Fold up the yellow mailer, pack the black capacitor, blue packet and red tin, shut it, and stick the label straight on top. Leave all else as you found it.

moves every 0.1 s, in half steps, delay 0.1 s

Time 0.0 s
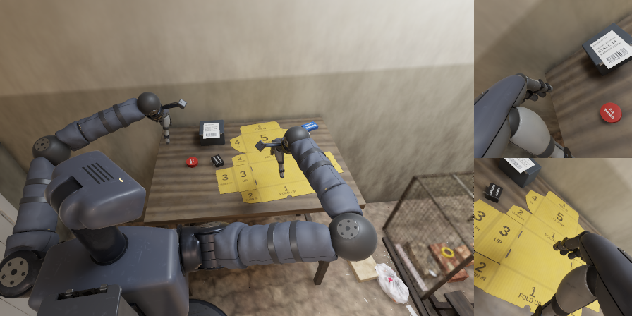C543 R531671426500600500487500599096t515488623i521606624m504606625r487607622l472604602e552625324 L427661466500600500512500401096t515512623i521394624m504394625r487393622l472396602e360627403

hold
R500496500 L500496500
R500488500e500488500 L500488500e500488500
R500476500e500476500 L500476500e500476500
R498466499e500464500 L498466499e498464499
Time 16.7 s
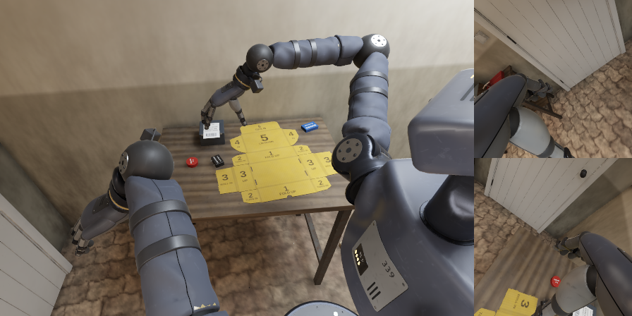C543 R486624423499600500400499495096t515488623i521606624m504606625r487607622l472604602e588578437 L437613324499600500600501504096t515512623i521394624m504394625r487393622l472396602e494580251

B507500499
B502500493
B501500485
B503500477
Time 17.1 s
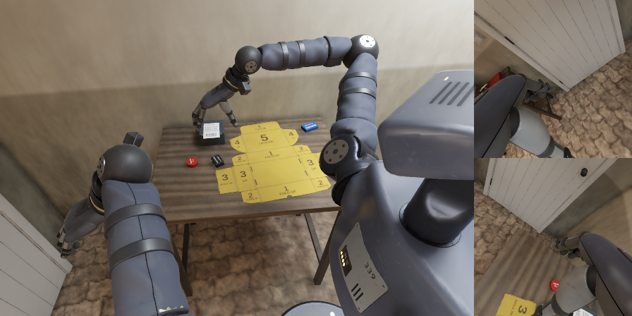C543 R481625424500600500400500496096t515488623i521606624m504606625r487607622l472604602e585578436 L431615325501600500600499503096t515512623i521394624m504394625r487393622l472396602e489580252

R501500503 L501500503 B505500470
B507500463
L490506502 B508500457
R502500501 B509500451
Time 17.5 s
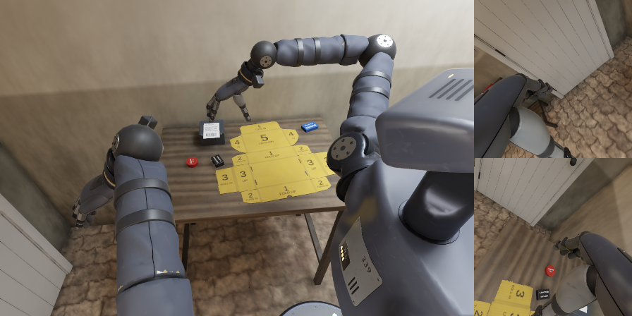C543 R492624435500600500400500507096t515488623i521606624m504606625r487607622l472604602e597578435 L431615342500600500600500492096t515512623i521394624m504394625r487393622l472396602e481580263

B509499445
B510499438
R502500501 B511499434
L497502503 B512499430
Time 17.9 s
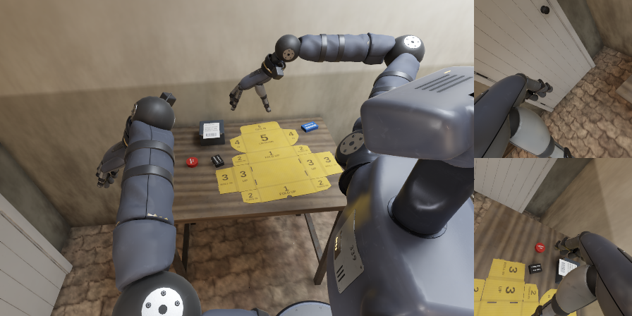C543 R511624447500600500403500523096t515488623i521606624m504606625r487607622l472604602e610578432 L436614364500600500597500477096t515512623i521394624m504394625r487393622l472396602e473580276

B513499426
B514499422
L504498500 B514499420
B515499417
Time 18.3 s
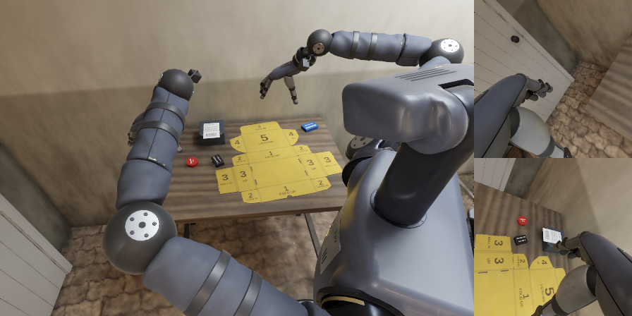C543 R541624461500600500411500546096t515488623i521606624m504606625r487607622l472604602e636578420 L448615400500600500588500453096t515512623i521394624m504394625r487393622l472396602e461580309

R503500499 B515499415
B515499414
B515499414
B515499414
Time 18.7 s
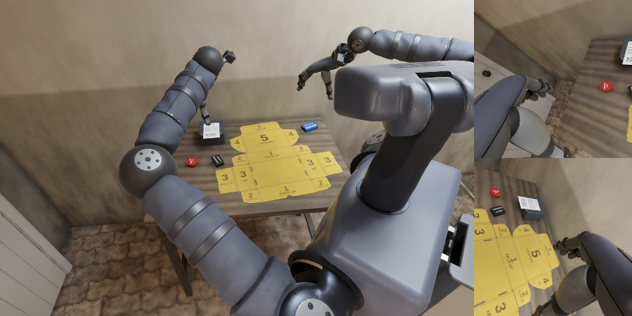C543 R570624467500600500424500565096t515488623i521606624m504606625r487607622l472604602e652578408 L466615428500600500576500435096t515512623i521394624m504394625r487393622l472396602e459580332

B515499415
B514499417
B514499419
B514499421
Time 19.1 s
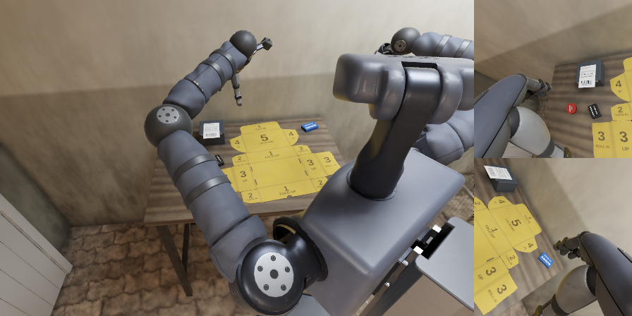C543 R607624465500600500445500583096t515488623i521606624m504606625r487607622l472604602e671578382 L497615456500600500555500416096t515512623i521394624m504394625r487393622l472396602e464580369

B513499425
B512499429
B512499434
R498498499 B511499439
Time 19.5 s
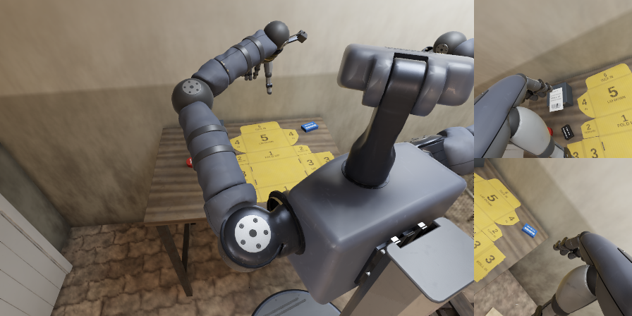C543 R632624457500600500461500592096t515488623i521606624m504606625r487607622l472604602e678578367 L521615470500600500538500408096t515512623i521394624m504394625r487393622l472396602e472580388

B510499444
L496500498 B509499450
B508499456
B506499463
